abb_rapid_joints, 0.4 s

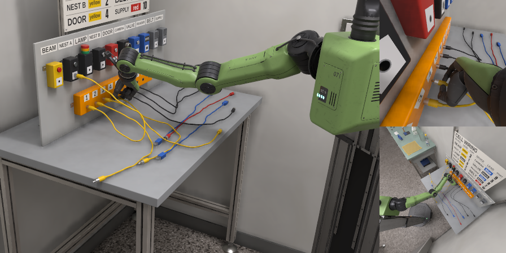R joints 45 48 48 -92 121, 490 -697 71, 41 -24 -88, -79 -57 -21, 1, tips 17 35 106, 18 58 107, 6 45 62, -11 44 56. Torso joints 674. Base. Camera 954 852 676, -41 -82 -40, -90 42 6
MoveAbsJ [44.6,47.9,48.1,-91.8,121.3], vmax, fine, tool0;
g_MoveTo 1.4;
Set_thumb [16.7,35.4,106.0];
Set_index [18.3,58.4,107.4];
Set_middle [6.3,45.4,62.1];
Set_ring [-10.6,43.7,55.9];
Set_torso [673.6];
Set_base [0.0,0.0,0.0];

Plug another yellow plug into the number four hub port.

MoveAbsJ [46.3,47.7,45.4,-90.0,120.2], vmax, fine, tool0;
g_MoveTo 0.0;
Set_thumb [19.4,49.5,98.8];
Set_index [21.3,46.4,100.4];
Set_middle [6.3,45.4,62.2];
Set_ring [-10.6,43.7,56.0];
